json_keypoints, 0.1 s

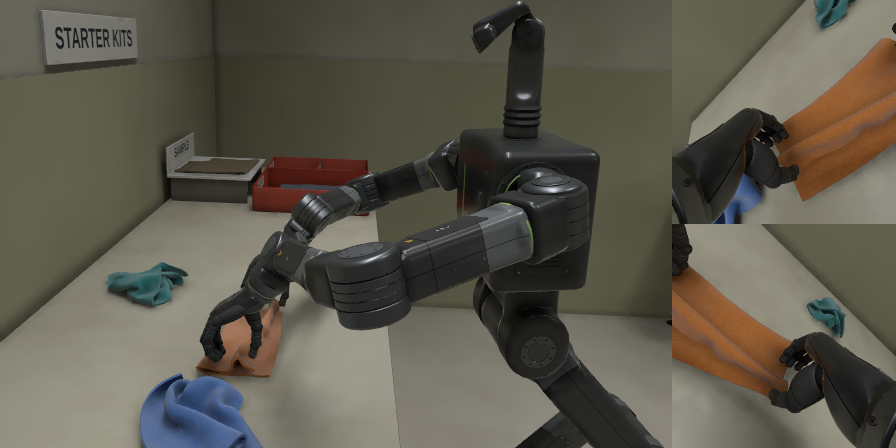R 473 -163 41, -6 1 -100, 99 -10 -6, 45, tips 15 17 124, 21 77 125, 4 77 125, -12 77 122, -27 79 109. L 518 61 40, -5 1 -100, -98 19 5, 45, tips 15 -17 124, 21 -77 126, 4 -77 125, -13 -77 122, -27 -79 109. Base. Camera 398 1085 602, -5 -96 -29, -100 4 4
{"right": {"points": [479.7, -164.4, 160.4, 440.4, -160.0, 42.5, 505.1, -166.7, 38.7], "thumb": [15.1, 16.6, 124.1], "index": [20.7, 76.7, 125.4], "middle": [4.0, 76.7, 125.2], "ring": [-12.3, 77.3, 121.6], "little": [-27.3, 79.0, 109.3]}, "left": {"points": [523.8, 60.5, 159.8, 486.0, 67.6, 41.5, 550.0, 55.3, 38.3], "thumb": [15.1, -16.8, 124.4], "index": [20.7, -76.8, 125.5], "middle": [4.3, -77.3, 125.4], "ring": [-12.6, -77.4, 121.7], "little": [-27.1, -79.1, 109.2]}, "base": [0.0, 0.0, 0.000]}

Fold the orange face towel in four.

{"right": {"points": [478.3, -167.5, 181.2, 438.9, -163.1, 63.3, 503.7, -169.8, 59.5], "thumb": [15.0, 16.5, 123.9], "index": [20.7, 77.2, 125.3], "middle": [4.1, 76.8, 125.3], "ring": [-13.0, 76.9, 122.0], "little": [-27.1, 78.4, 109.4]}, "left": {"points": [522.6, 64.6, 180.6, 484.6, 71.7, 62.4, 548.6, 59.5, 59.1], "thumb": [14.9, -16.5, 124.4], "index": [21.4, -77.7, 125.5], "middle": [4.2, -77.6, 125.1], "ring": [-12.4, -77.3, 121.5], "little": [-27.4, -78.6, 109.4]}, "base": [0.0, 0.2, 0.000]}
